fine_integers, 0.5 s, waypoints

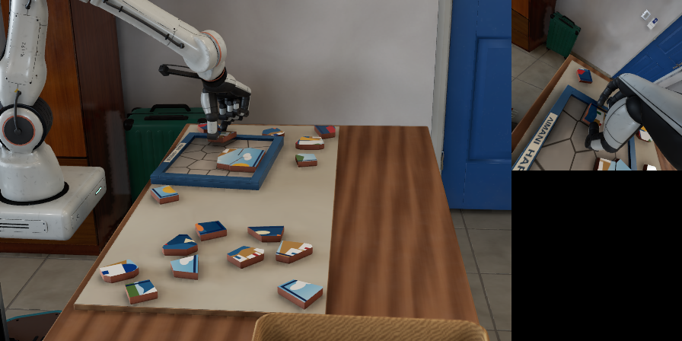R 500 226 47, 0 1 -100, 17 99 1, 28, tips 23 33 155, 24 100 157, 9 64 89, -14 61 79, -31 59 72. Base. Camera 847 -1635 697, -13 92 -37, 99 12 -3
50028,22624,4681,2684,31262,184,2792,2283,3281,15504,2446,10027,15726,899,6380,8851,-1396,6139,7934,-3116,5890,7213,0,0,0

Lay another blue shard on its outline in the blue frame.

50049,22642,3933,2683,31257,188,1297,2418,4668,15042,2630,8594,15189,901,6340,8872,-1420,6099,7935,-3040,5855,7261,0,0,0
